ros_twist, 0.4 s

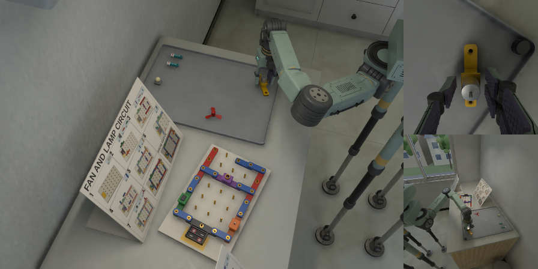R 596 -44 45, 0 0 -100, -88 -48 0, 42. Base. Camera 555 1098 1227, 14 -56 -82, -96 -28 3

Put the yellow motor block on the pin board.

twist: {linear: {x: 0.000, y: -0.001, z: -0.021}, angular: {x: 0.00, y: 0.00, z: 0.00}}
gripper: {position: 0.042}
cmd_vel: {linear: {x: 0.000, y: 0.000}, angular: {z: 0.000}}
